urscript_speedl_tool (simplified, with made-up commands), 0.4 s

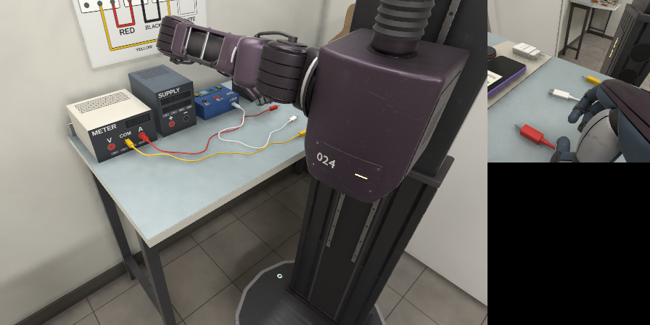R 83 495 963, 35 87 33, 70 0 -72, 10, tips 15 23 90, 14 56 91, 5 36 62, -8 34 55, -18 33 50. Base. Camera 1322, 1 62 78, 100 -2 0

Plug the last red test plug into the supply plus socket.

speedl(in_tool([0.008, 0.000, 0.012, -0.03, 0.00, 0.04]), a=5)
rq_move(223)
set_thumb([0.000, 0.000, 0.000])
set_index([0.000, 0.000, 0.000])
set_middle([0.000, 0.000, 0.000])
set_ring([0.000, 0.000, 0.000])
set_little([0.000, 0.000, 0.000])
set_base([0.000, 0.000, 0.000])
